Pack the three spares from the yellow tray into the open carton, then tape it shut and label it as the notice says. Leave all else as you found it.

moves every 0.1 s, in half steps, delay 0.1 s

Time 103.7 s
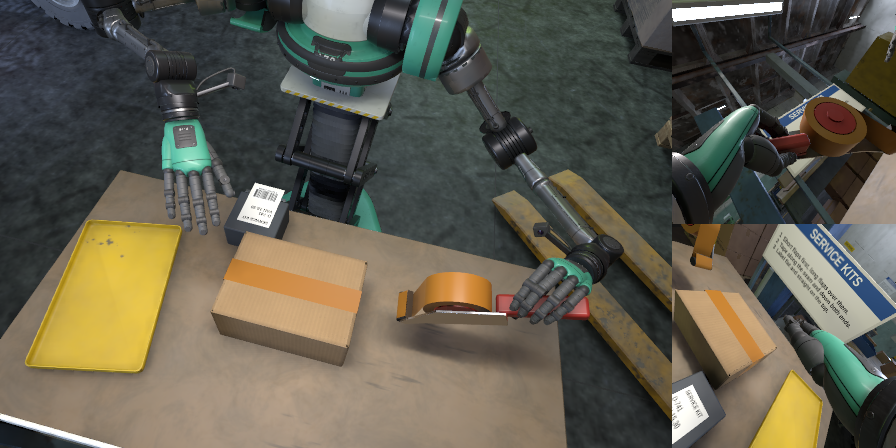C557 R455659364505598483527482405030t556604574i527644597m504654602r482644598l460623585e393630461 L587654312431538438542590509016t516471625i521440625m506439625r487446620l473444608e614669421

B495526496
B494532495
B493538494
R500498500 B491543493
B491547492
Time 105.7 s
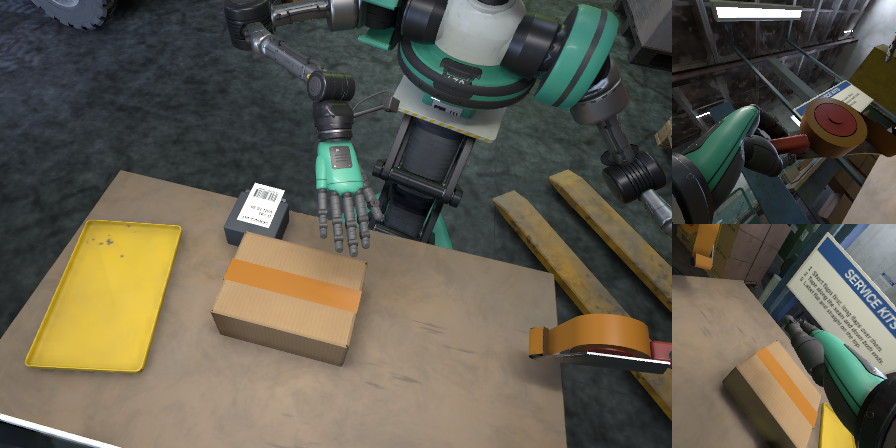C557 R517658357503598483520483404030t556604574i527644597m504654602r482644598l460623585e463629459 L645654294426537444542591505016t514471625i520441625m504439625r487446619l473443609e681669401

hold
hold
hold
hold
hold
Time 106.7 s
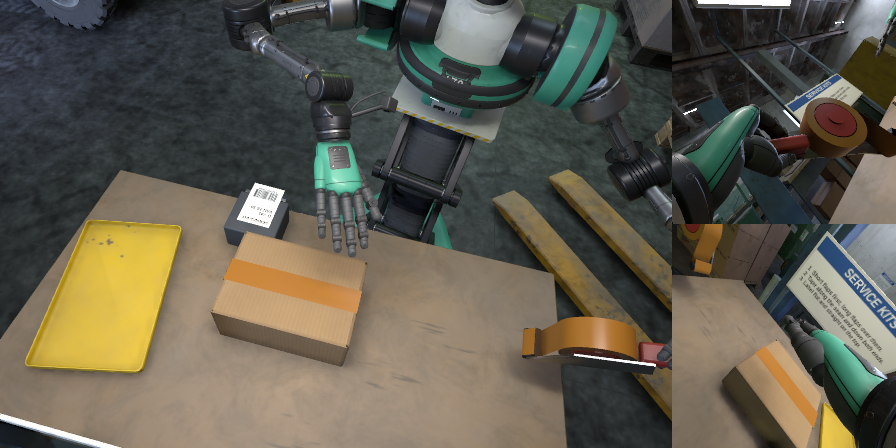C557 R517658357503598483520482404030t556604574i527644597m504654602r482644598l460623585e463630459 L640655294431548446551585510016t514471625i520441625m504439625r487446619l473443608e683666401

L448508502517498470500
L444514502519496472500
L440522503523494475500e524442485
L438528505526490479500e520442484
L437536509528484483500e512452483
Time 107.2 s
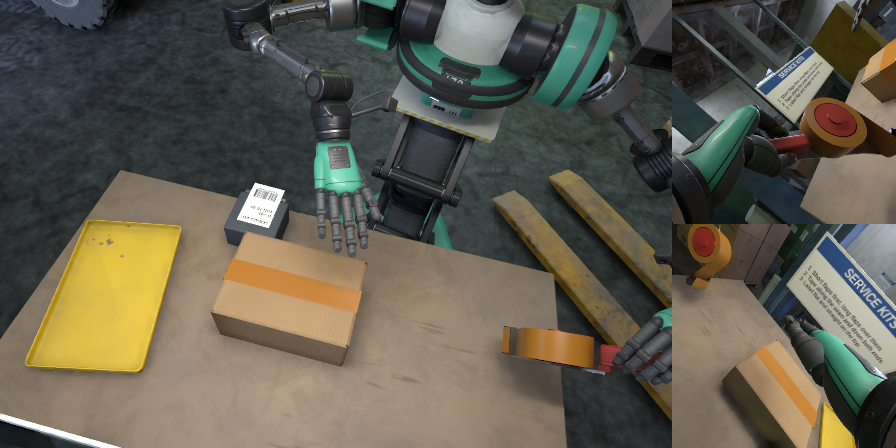C557 R517658357503598483520482404030t556604574i527644597m504654602r482644598l460623585e463629459 L627661294450574455572564526016t514471625i520441625m504439625r487446619l473443608e690653399

L437542513529482491500
L439546513530480497500
L441546511530478501500
L445546510527476507500i501514495m501512495r501504498l500502499
L451540510522476516500
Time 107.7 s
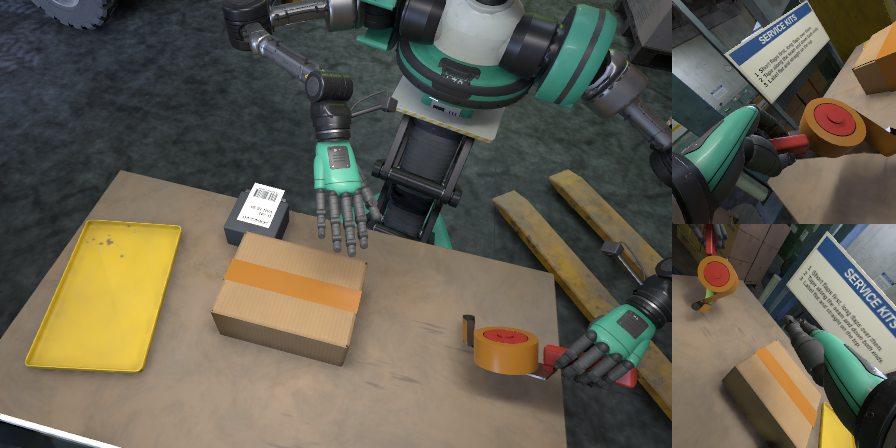C557 R517658357503598483520482404030t556604574i527644597m504654602r482644598l460623585e463630459 L611674296464588470571547553016t514471625i520440625m504439625r487446619l473444608e690646393

L460532506519476522500
L472522503511478529500
L484514500504480534500
L490508499502482534500
L492504501500482534500
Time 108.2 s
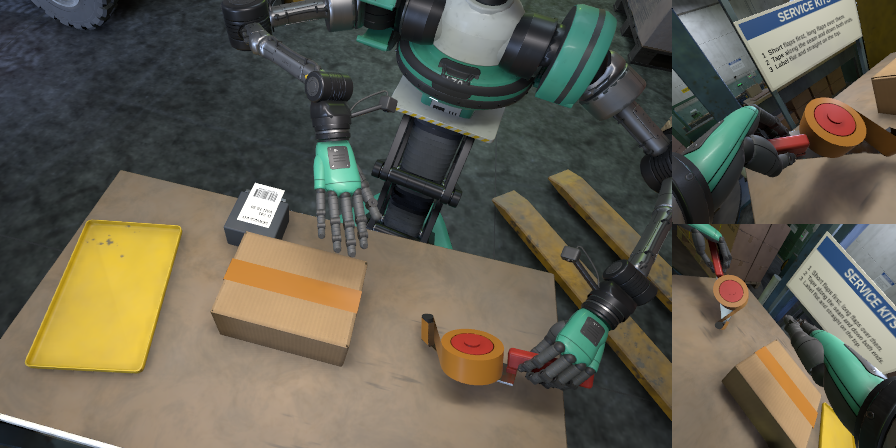C557 R517659357503598483520482404030t556604574i527644597m504654602r482644598l460623585e463630459 L601683297452583473548551571016t514471625i522440625m504439625r487446619l472444608e688650393

L491506509502482534500
L490510519508484533500
L492514533517484528500
L493516545526486519500t502460482r501505498l502502500
L496518555533490510500
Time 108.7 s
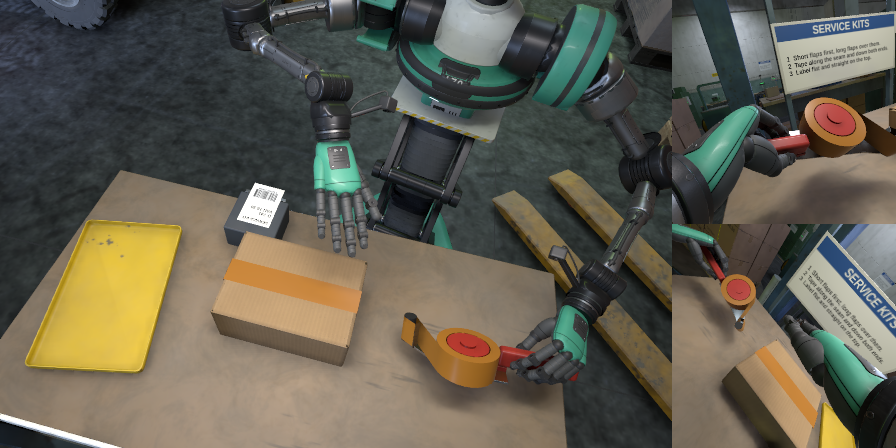C557 R517659357503598483520483403030t556604574i527644597m504654602r482644598l460623585e463630459 L597685300435569468521556580016t514471625i522440625m504439625r487446619l472444608e685665402

L495516559535494506500
L493518563536496502500
L491522563536498500500
L492540553532498500500
L495558543524500501500
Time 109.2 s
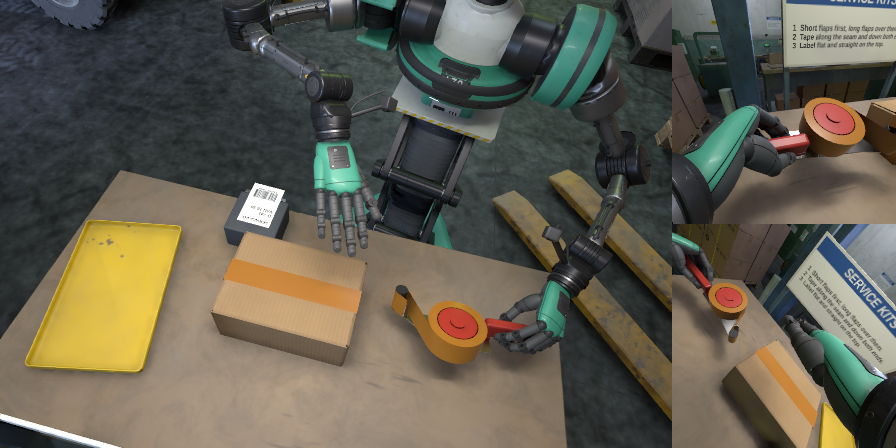C557 R517659357503598483520482404030t556604574i527644597m504654602r482644598l460623585e463630459 L596692317434574486512529595016t515470625i522440626m504439625r487446620l472444608e683674414

L499564524514500500500
L499560508
L500548500
L500540500t500462482i498517494l502503499
L500534502
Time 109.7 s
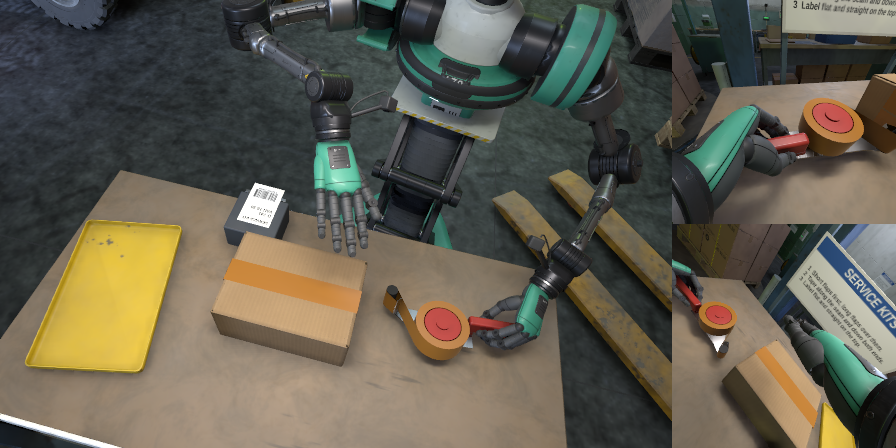C557 R517659357503598483520482404030t556604574i527644597m504654602r482644598l460623585e463630459 L595708323435576495512517598016t516470625i522439626m504439625r487446620l472444608e681677417

L500532502t499471489i499513496m500510496r501504498l502502499
L500518500t499490498i500505499m500503499r500501499l501500500
Lt499501500i501500500m500499500r500499500l500499500
L500500500t498502500i501500499r500498500l500498500
Lt498501499i501499499m500498500r500498500l500497500
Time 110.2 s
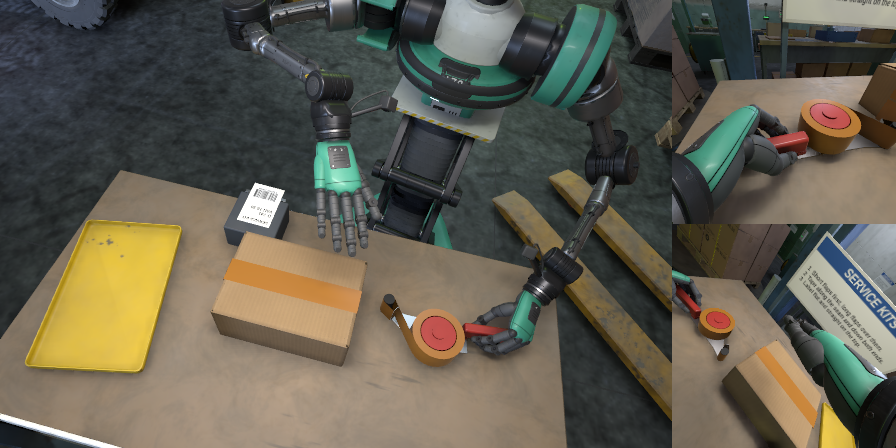C557 R517658357503598483520482404030t556604574i527644597m504654602r482644598l460623585e463630459 L595715323434575495512517598018t517471625i521437627m504438625r487445620l472445608e680677417

Lt499501499i500498499m500497500r500498500l500496500
Lt499505499i500495500m500494500r500495500l499492501
Lt499509500i499491500m500489500r500487500l499487501
Lt499511500i499489500m500487500r501483501l501483501
Lt500506500m500492500l501487500
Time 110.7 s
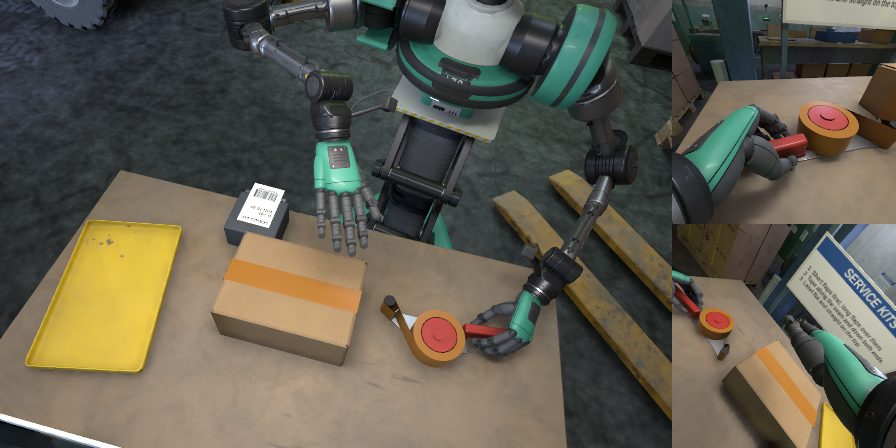C557 R517658357503598483520482404030t556604574i527644597m504654602r482644598l460623585e463630459 L594715323434575495512517598031t515478624i522431626m504431625r486437620l471435609e680678418

Lm500497500r501493501l501492500
Lt500499500
Lt500499500
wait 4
L502500500
hold
hold
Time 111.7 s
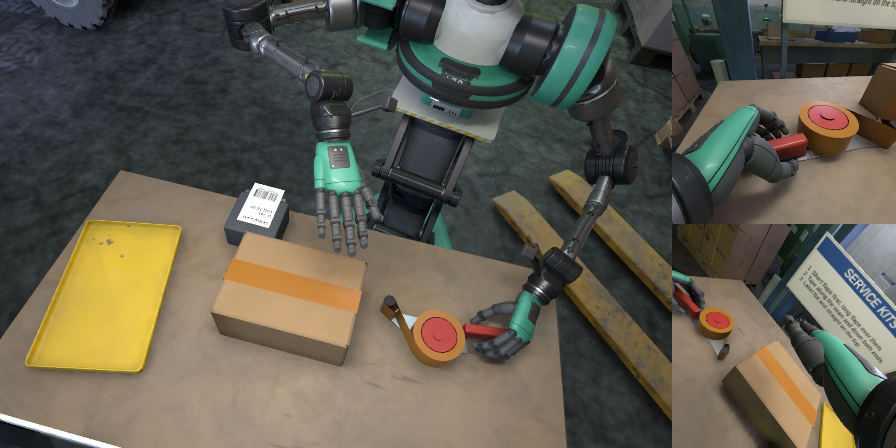C557 R517658357503598483520482404030t556604574i527644597m504654602r482644598l460623585e463630459 L595715323434575495512517598044t515483624i521424626m504423625r488424622l472421609e680678418

hold
Rt503498501i500498501m500499500
Rt519481512i498490510m500493506r501498502
Rt521453530i496478519m500481515r502489510l502497504 L500498500
Rt499425544i495470522m500467519r504479517l505493508
Rt456412539i497478515m500468516r504474517l509487513
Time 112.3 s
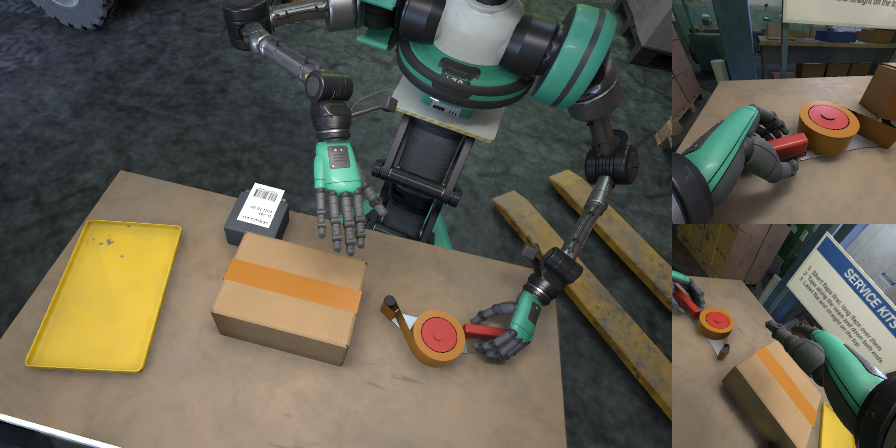C557 R517658357503598483520482404046t576573595i524628612m504640613r484637605l461621588e463630459 L595715323434575495512517598044t515483624i521424626m504423625r488424622l472421609e681678418

Rt442431520i498483508m500473508l510486512
Rt459462505r502483507
Rt483481497r501490504l503495504
Rt491492497
R502504500500498496500t494505500i500497500m500494500r500492501l501495503 L504486500
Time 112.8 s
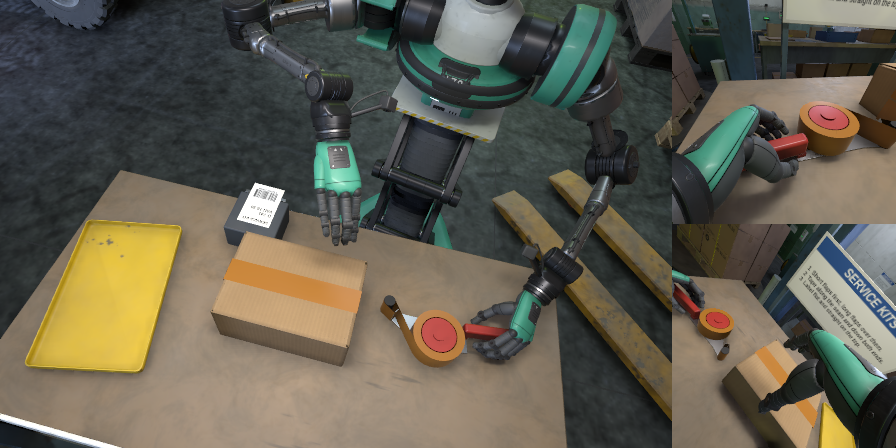C557 R517658357503598483520482404096t520490624i521602626m504606625r488608621l471605602e463630459 L595715323434575495512517598044t515483624i521424626m504423625r488424622l472421609e681678418

R504510498499496488500t496514501i500492500m500489500r500488500l501491505 L510464501
R504520498500492478500t499516501i501493499m499488500r500488500 L516436502500500498500
R506528497501488470500t500512500i501495498m499488500r500489500l500493503 L523414503500502498500
R508532497500486466500t500511500i500493499m500488500r500488500l500491503 L511406507498508496500t500506500i500494500m500495500r500494500l500495500
R509534495498486464500t500513500i500488500m500488500r500488500l500491502 L487412514493516489500t500511500i500489500m500489500r500488500l500489500
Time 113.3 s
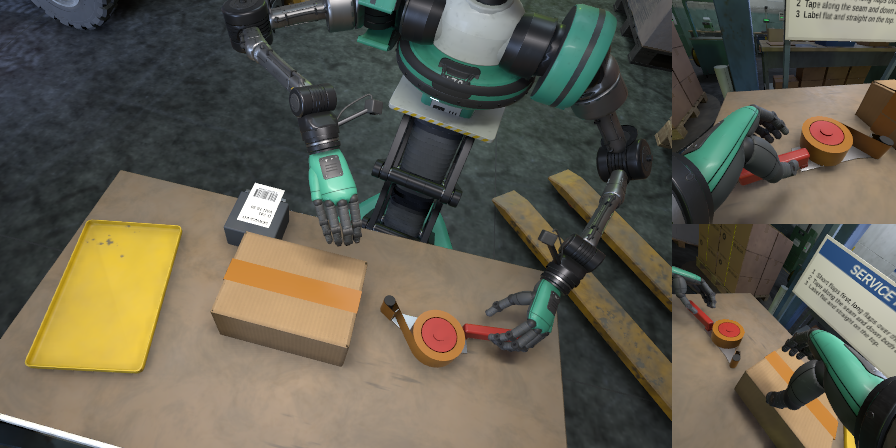C557 R519663356522596484523479405070t515507624i521591625m504591625r488591622l472594607e463633461 L599700323435576495513518598045t515483624i521423626m504423625r488423622l472421609e685673417

R509536495498486462500t500514500i500487500m500488500r500488500l500490501 L464424518488522485500t500516500i500485500m500485500r500484500l501488499
R508538497496488462500t500510500i500488500m500488500r500488500l500488501 L450444520486528483500t500517500i500483500m500483500r500483500l501489497
R505542506492490465500t500508500i500488500m500488500r500488500l500487500 L442456521486530481500t500517499i500483499m500483500r500486500l500489495
R502546518488496465500t500502500i500498500m500499500r500494500l500492500 L442458521486528479500t500513499i500488499m500487500r500488500l500491496
R499546530480502468500t501516496i500492498m500496498r500495500l500494500 L440456521484528480500i500494499m500492500r500492500l499493496
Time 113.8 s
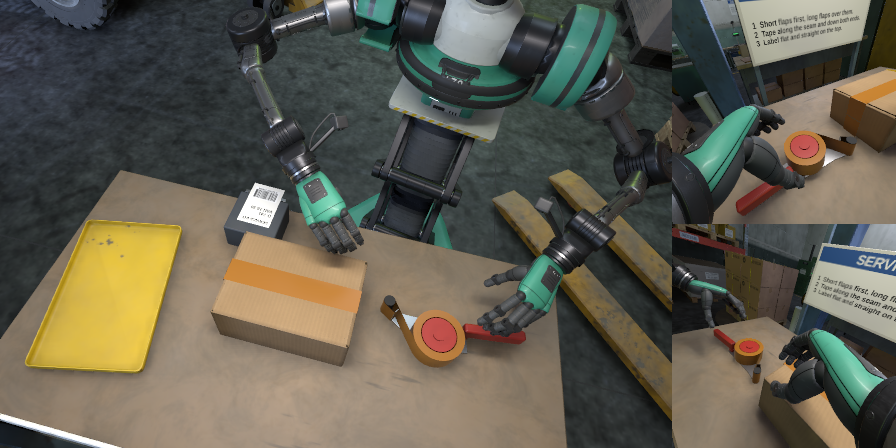C557 R523673357555582485524467409034t515523625i521572625m504572625r488572622l472575609e464642465 L588683328447585499538524590094t515507624i521397625m504399626r488399622l473403606e687665406

R495544543475510473500t500502500i500496500m500497500 L438456523484528480500l499494497
R491540547474516481500t501509497i500493499m500495499 L440456523486526481500
R491534547475518489500t499494502i500502501m500500501 L446460520488522481500
R493530545477518493500i500501500m500499500e527540575 L450464518488522483500
R489526546477518497500i500501501 L452464518488520483500
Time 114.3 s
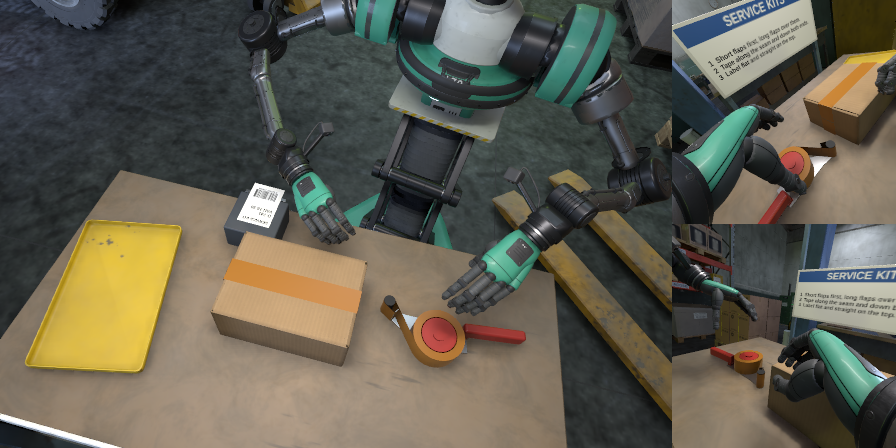C557 R521683367566564460505444417025t515529624i521568625m504569625r488569622l472571609e467655484 L573672333464593498562525575096t515512623i521394624m504394626r487393622l472396602e677664391

R487524548478518499500t500498500m500499500 L452464518488520483500
R480528555476520499500 L450464520488520483500
R471528562474522499500e613582594 L448462520488522483500
R458530569472522503500e647584588 L450464518488522483500
R447532579471522507500e663572570 L459470515490518485500
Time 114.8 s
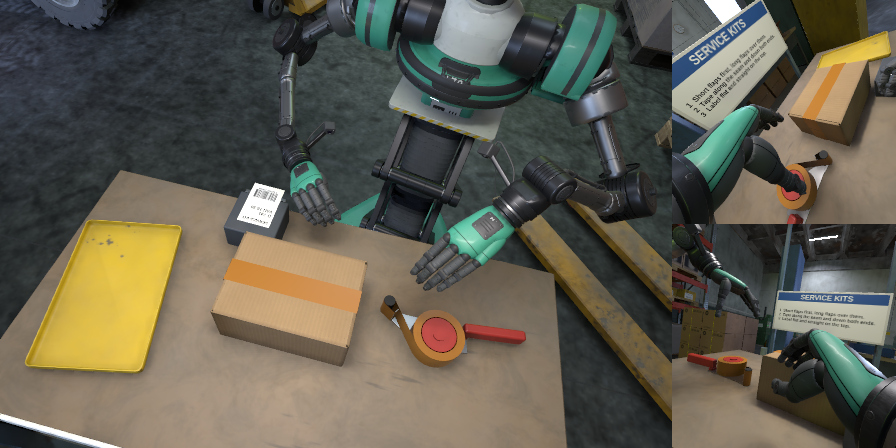C557 R513690380556552435489427432028t515526624i521568626m504568625r488568622l472571609e485671507 L559663338480598494579520558096t515512623i521394624m504393626r487393622l472396602e662661379

R439534583473522509500e647548550 L473478511493512491500
R435530584473522511500e616526531 L489490505
R431526580474520515500e599524507
R428526579476518515500e578522491
R428526577478516515500e554520482 L500500500
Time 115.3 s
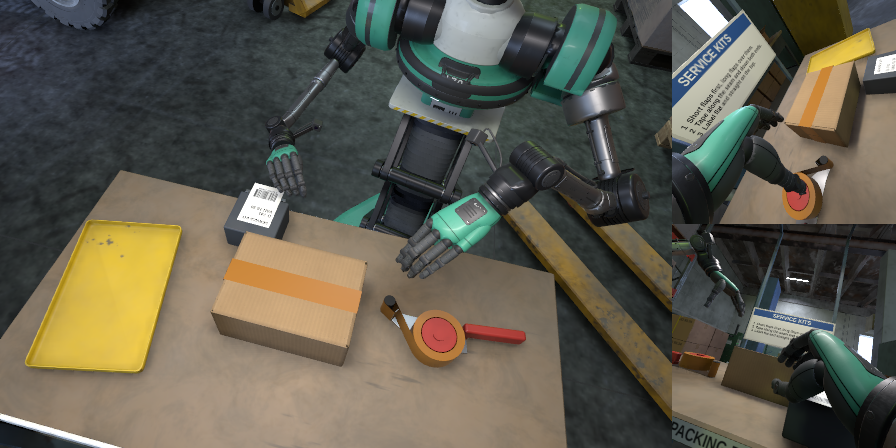C557 R494697402534537414486411456028t515525624i521568626m504568625r488568622l472571609e520683520 L555659339485598491584517551096t515512623i521394624m504393626r487393622l472396602e654658374

R430522574478514515500e534518478
R437520568479514514500e516514478
R450516552483510512500
R468510534489506507500 L500498500
R487504514494502503500
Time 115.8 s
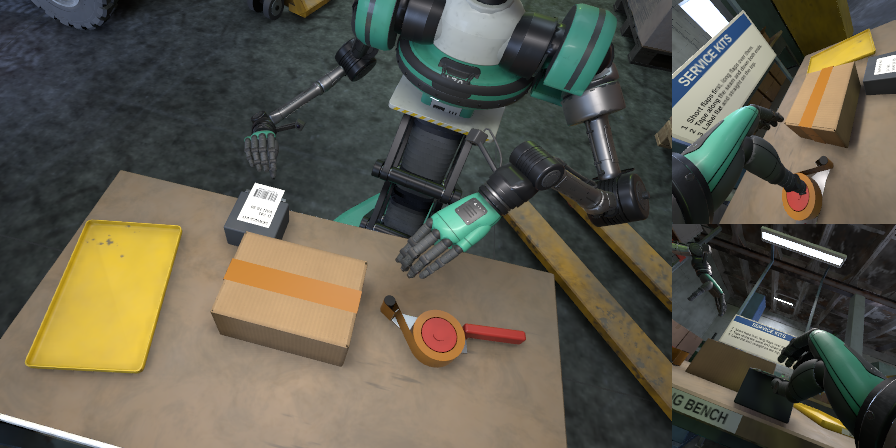C557 R476702419518525405492404474028t515525624i521568626m504568625r488568622l472571609e529687516 L555659339485598491584518551096t515512623i521394624m504393626r487393622l472396602e654658374

hold
hold
R502500498
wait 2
R500500498
hold
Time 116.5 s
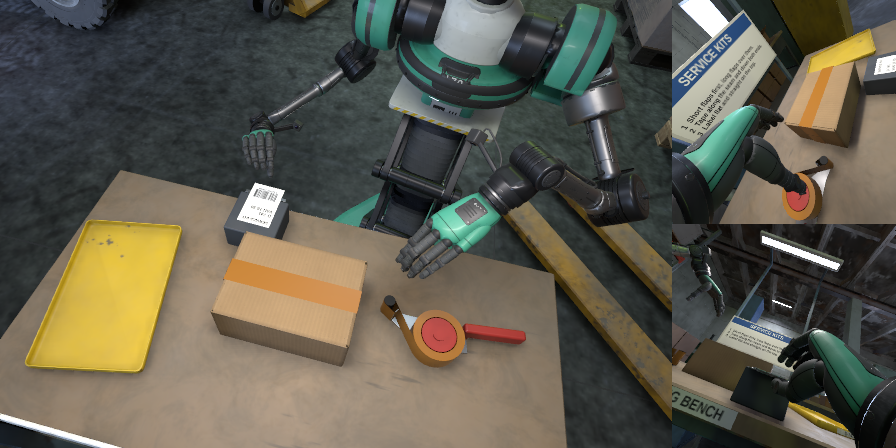C557 R475702420518523404493403475028t515525624i521568626m504568625r488568622l472571609e529687515 L555659339485598491584518551096t515512623i521394624m504393626r487393622l472396602e654658374

hold
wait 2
Lt509495502i500496499m500499500
Lt538472501i501488494m500490498r500495498l500499499
Lt558442486i503474484m500477495r499488496l497496497
Lt547419466i505466475m500467487r497473486l493488491
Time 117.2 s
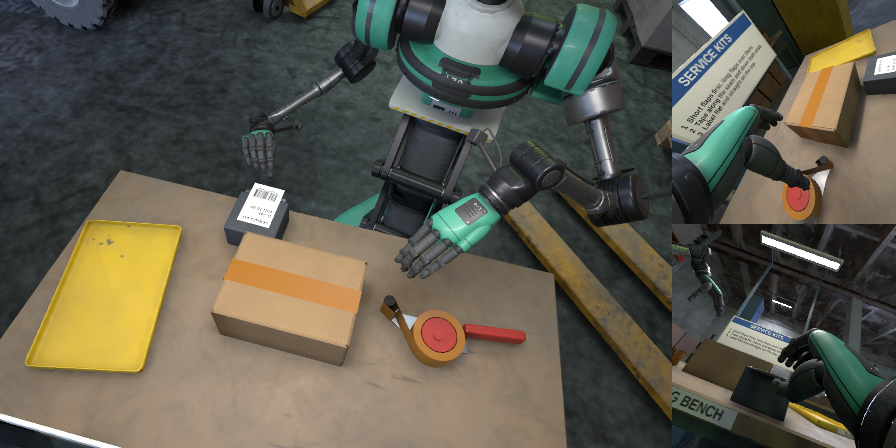C557 R475702420518523404493403475028t515525624i521568626m504568625r488568622l472571609e528687515 L555659339485598491584518551096t530504625i522390623m504390625r487392622l472396602e654658374

Lt507414453i504476481m500466479r496471481l490482485
Lt482439464i502488488r497481486l491484485
Lm500489490r498491491
Li501495494r499494494
R502500498 Lt495497499
